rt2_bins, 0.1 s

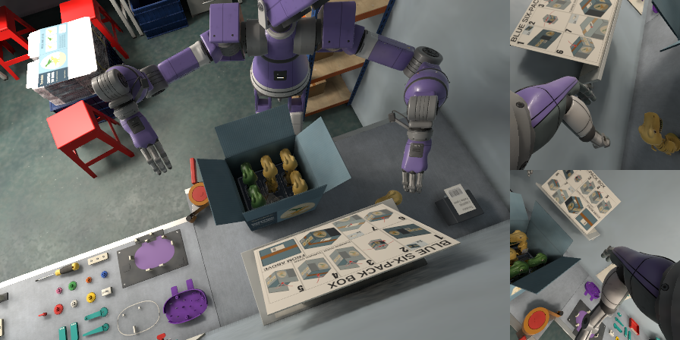R 468 -373 1315, 17 1 -99, 81 57 14, 96, tips 15 -36 106, 21 130 107, 4 130 109, -13 131 104. L 508 415 1203, 26 36 -89, -93 36 -12, 79, tips 15 0 124, 21 -93 126, 3 -94 126, -12 -94 122. Base. Camera 812 -3 2097, -34 -8 -94, -3 100 -8

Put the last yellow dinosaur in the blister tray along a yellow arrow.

0 128 128 128 128 128 128 0 128 128 128 128 128 128 128 128 128 128 128 128 131 127 109 122 131 153 44 128 128 128 128 128 128 128 128 128 128 128 128 128 128 128
